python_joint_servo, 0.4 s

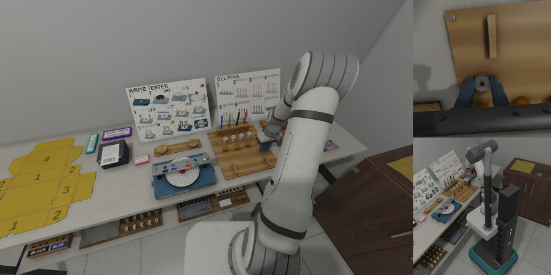R joints 19 36 111 0 33 -34, 535 -161 872, 0 0 -100, -26 97 0, 26. Torso joints 514. Base. Camera 3 150 1544, 68 0 -74, 0 -100 0
arm.servo_j([0.326, 0.632, 1.930, -0.005, 0.578, -0.586])
arm.gripper.move(0.026)
torso.move(0.514)
base.move(0.000, 0.000, 0.000)

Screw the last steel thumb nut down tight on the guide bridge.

arm.servo_j([0.319, 0.613, 1.941, -0.005, 0.586, -0.605])
arm.gripper.move(0.019)
